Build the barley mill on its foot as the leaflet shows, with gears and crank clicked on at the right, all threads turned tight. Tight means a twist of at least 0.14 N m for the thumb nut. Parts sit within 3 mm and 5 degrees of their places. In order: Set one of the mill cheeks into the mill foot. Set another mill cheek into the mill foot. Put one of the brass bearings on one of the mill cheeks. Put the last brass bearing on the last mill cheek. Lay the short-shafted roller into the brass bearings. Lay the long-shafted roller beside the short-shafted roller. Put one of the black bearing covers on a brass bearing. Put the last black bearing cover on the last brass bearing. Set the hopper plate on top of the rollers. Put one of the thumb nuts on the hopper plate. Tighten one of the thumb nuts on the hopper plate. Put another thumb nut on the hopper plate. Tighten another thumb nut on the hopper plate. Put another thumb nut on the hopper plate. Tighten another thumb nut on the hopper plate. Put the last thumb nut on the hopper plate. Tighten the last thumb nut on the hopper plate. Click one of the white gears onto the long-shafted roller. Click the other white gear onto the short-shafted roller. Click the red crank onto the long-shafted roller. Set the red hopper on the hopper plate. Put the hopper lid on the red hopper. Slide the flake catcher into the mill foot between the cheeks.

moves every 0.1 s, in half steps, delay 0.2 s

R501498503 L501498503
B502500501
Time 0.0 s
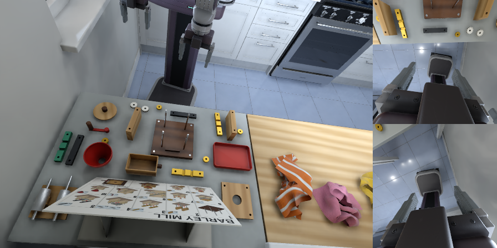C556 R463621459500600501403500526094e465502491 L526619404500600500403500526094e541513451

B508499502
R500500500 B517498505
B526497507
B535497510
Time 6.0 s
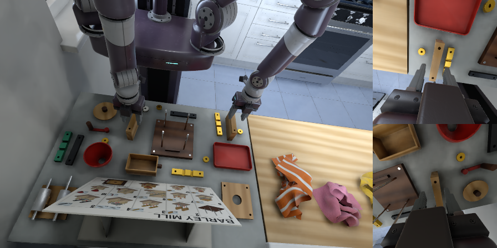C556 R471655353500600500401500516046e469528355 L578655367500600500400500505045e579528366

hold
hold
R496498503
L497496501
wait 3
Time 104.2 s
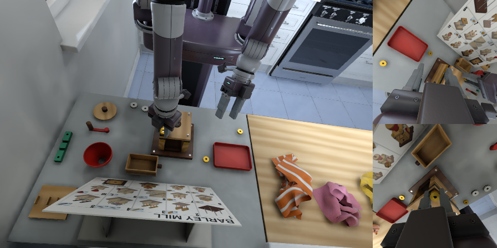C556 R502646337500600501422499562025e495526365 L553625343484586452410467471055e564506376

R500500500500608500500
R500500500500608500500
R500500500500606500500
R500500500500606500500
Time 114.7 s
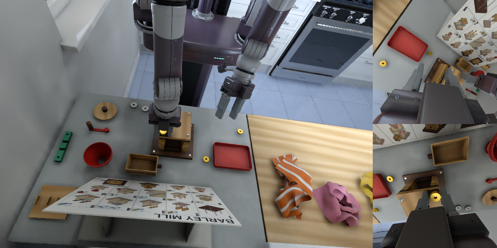C556 R502646337500600501400500493033e495526365 L553625343484586452410468471055e564506376

R499498502500394500500
R499500502500392500500
R501500503500392500500
R499498502500394500500
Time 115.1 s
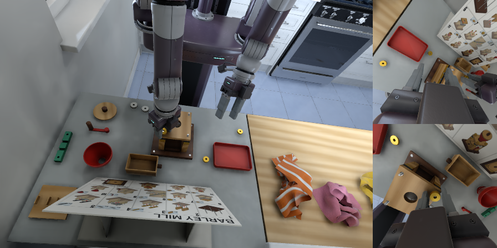C556 R502646337500600501435501424033e495526365 L553625343484586452410468471055e564506376

R499498502500392500500
R499498502500392500500
R501498503500392500500
R501498503500394500500
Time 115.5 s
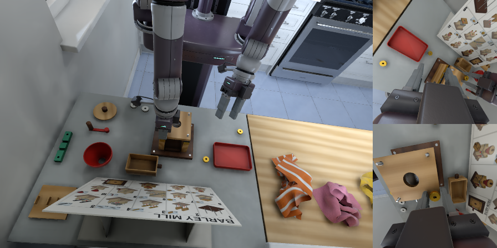C556 R502646337500600501508501400033e495526365 L553625343484586452410468471055e564506376

R499498502500390500500
R499500502498390499500
R499500502498400499500
R501498503500436500500
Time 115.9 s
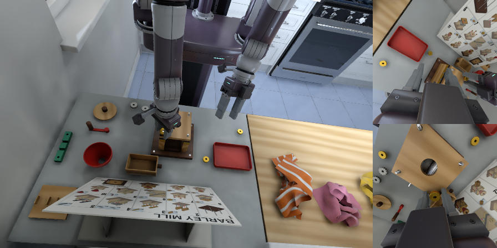C556 R502646337500600501576501435033e495526365 L553625343484586452410468471055e564506376

hold
hold
R499498502500500500467
hold
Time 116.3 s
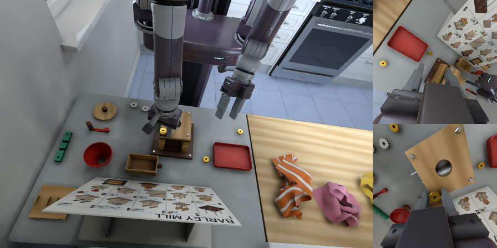C556 R502646337500600501595501469033e495525365 L553625343484586452410468471055e564506376

hold
hold
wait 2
R500498500498544499500
R500498500498588499500
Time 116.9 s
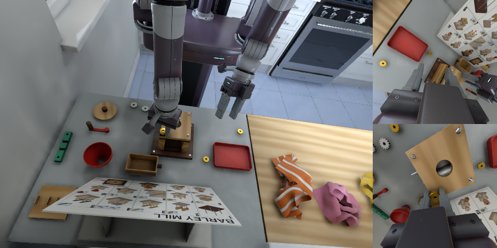C556 R502646337500600501595501469024e495526365 L553625343484586452410468471055e564506376

R500498500500606500500
R500498500500608500500
R500498500500606500500
R500498500500608500500
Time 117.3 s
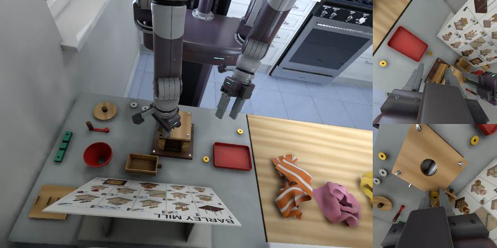C556 R502646337500600501561501421024e495526365 L553625343484586452410467471055e564506376

R500498500500608500500
R499498502500610500500
R499498502500608500500
R501498503500608500500
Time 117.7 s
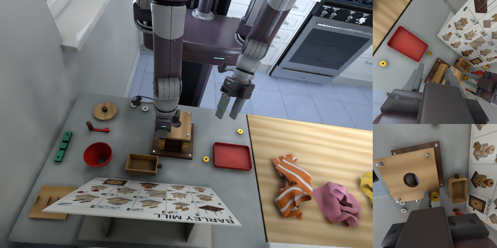C556 R502646337500600501487501401024e495526365 L553625343484586452410468471055e564506376

R501498503500608500500
R501498503500608500500
R501498503500608500500
R501498503500608500500
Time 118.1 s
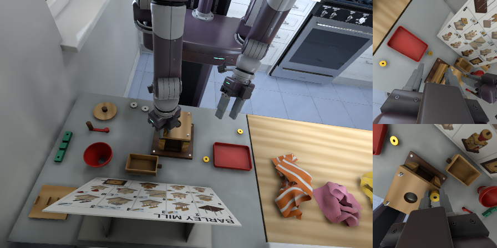C556 R502646337500600501420501439024e495525365 L553625343484586452410468471055e564506376

R501498503500608500500
R501498503500608500500
R501498503502608501500
R503498504500610500500
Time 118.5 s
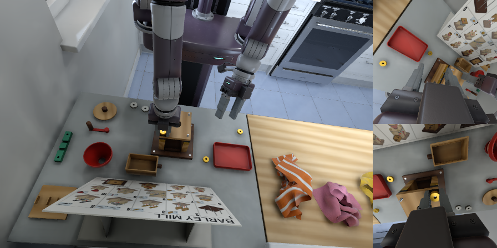C556 R502646337500600501401500513024e495525365 L553625343484586452410468471055e564506376

R503498504500608500500
R501498503500608500500
R502498501500608500500
R502498501500608500500
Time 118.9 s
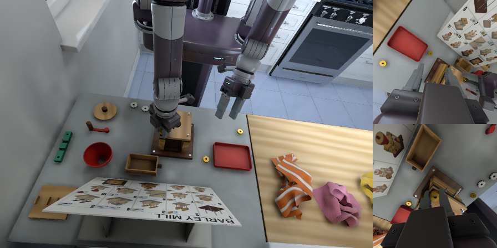C556 R502646337500600501439499579023e495526365 L553625343484586452410468471055e564506376

R502498501500608500500
R502498501500608500500
R502498501500608500500
R502498501500608500500
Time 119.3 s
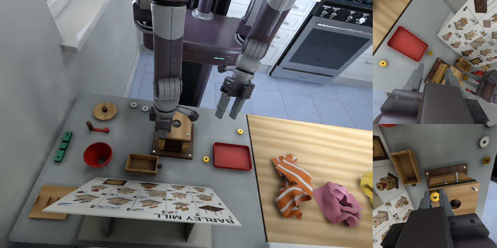C556 R502646337500600501513499599023e495526365 L553625343484586452410468471055e564506376

R502498501500608500500
R501498503500602500500
R501498503500566500500
hold
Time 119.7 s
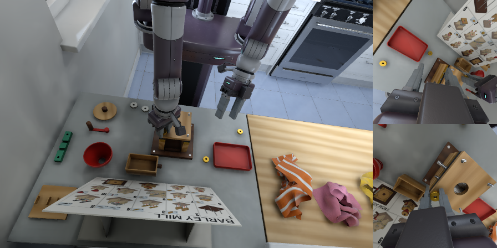C556 R502646337500600501579499562023e495526365 L553625343484586452410468471055e564506376

R502498501500504500500
hold
hold
R502498501500500500510
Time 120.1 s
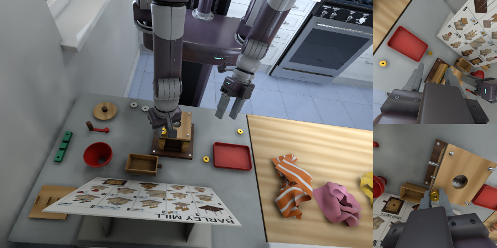C556 R502646337500600501589499545023e495526365 L553625343484586452410468471055e564506376

hold
hold
hold
R499498502500492500500
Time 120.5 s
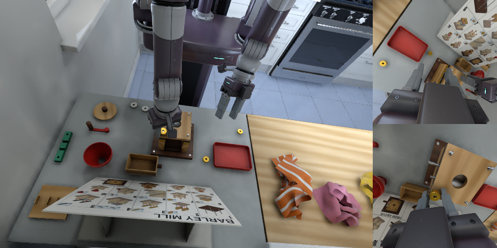C556 R502646337500600501590499544033e495526365 L553625343484586452410468471055e564506376

R499498502500456500500
R499500502498416499500
R501500503498396499500
R501498503500392500500
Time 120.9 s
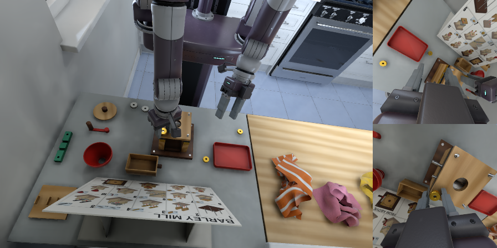C556 R502646337500600501578499562033e495526365 L553625343484586452410468471055e564506376

R499498502500392500500
R499498502500392500500
R499498502500392500500
R501498503500392500500
